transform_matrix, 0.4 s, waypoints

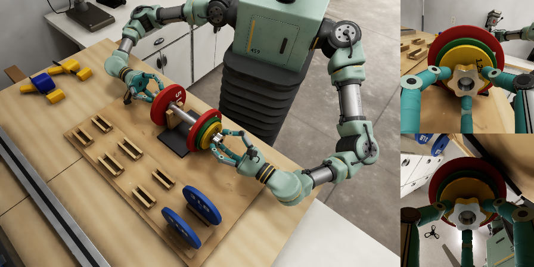R 417 -296 105, 26 97 0, -94 25 -22, 51, tips 0 -34 147, 30 17 146, -29 16 146. L 492 -9 104, -26 -97 0, -69 18 71, 51, tips 0 33 146, 29 -19 147, -28 -18 146. Base. Camera 910 119 738, -53 -26 -81, -45 89 1
right matrix: 0.215 -0.942 0.259 0.417 -0.059 0.252 0.966 -0.296 -0.975 -0.223 -0.001 0.105; gripper: 0.051; thumb: 0.000 -0.034 0.147; index: 0.030 0.017 0.146; middle: -0.029 0.016 0.146
left matrix: 0.681 -0.685 -0.259 0.492 -0.184 0.182 -0.966 -0.009 0.709 0.705 -0.002 0.104; gripper: 0.051; thumb: 0.000 0.033 0.146; index: 0.029 -0.019 0.147; middle: -0.028 -0.018 0.146
base: 0.000 0.000 0.000

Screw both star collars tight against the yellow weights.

right matrix: 0.847 -0.465 0.258 0.416 -0.227 0.124 0.966 -0.296 -0.481 -0.877 -0.001 0.105; gripper: 0.056; thumb: 0.000 -0.036 0.147; index: 0.031 0.018 0.146; middle: -0.032 0.018 0.146
left matrix: 0.964 0.036 -0.264 0.492 -0.264 -0.019 -0.964 -0.009 -0.040 0.999 -0.008 0.104; gripper: 0.059; thumb: 0.000 0.037 0.147; index: 0.033 -0.019 0.147; middle: -0.032 -0.019 0.146
